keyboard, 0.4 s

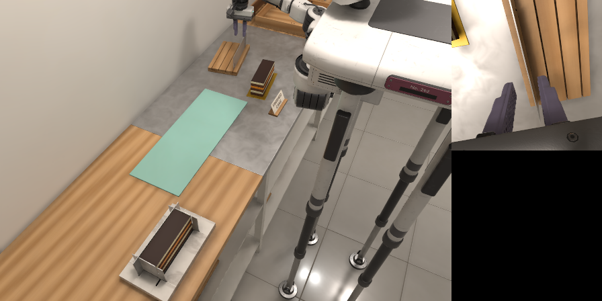R 45 835 1464, 0 100 0, -95 0 30, 28. Base. Camera 984, -2 74 67, 100 2 0

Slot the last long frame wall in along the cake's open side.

> f23
